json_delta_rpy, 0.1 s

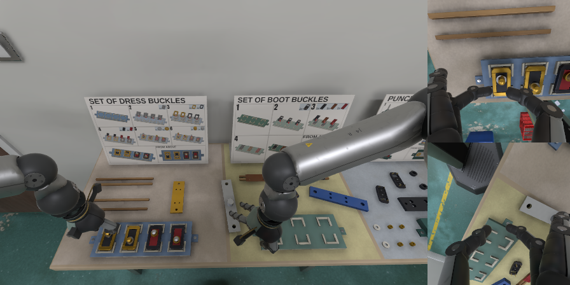R 314 -144 81, 0 1 -100, 84 54 1, 25, tips 0 -22 145, 23 97 134, 0 21 147, -23 100 131. L 363 331 61, 1 0 -100, -16 -99 0, 21, tips 0 21 129, 23 -91 138, 0 -18 131, -23 -92 138. Base. Head -3 49. Camera 133 -3 717, 66 -3 -75, -5 -100 0

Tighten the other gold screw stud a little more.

{"left": {"position": {"x": 1.2, "y": 21.0, "z": 12.0}, "rotation": {"roll": 0.0, "pitch": 0.0, "yaw": 4.2}, "grip": 0.31, "thumb": {"thumb_x": 0.0, "thumb_y": 2.4, "thumb_z": 1.7}, "index": {"index_x": 0.0, "index_y": -1.8, "index_z": -1.3}, "middle": {"middle_x": 0.0, "middle_y": -1.7, "middle_z": 0.5}, "ring": {"ring_x": 0.0, "ring_y": -1.7, "ring_z": -0.6}}}
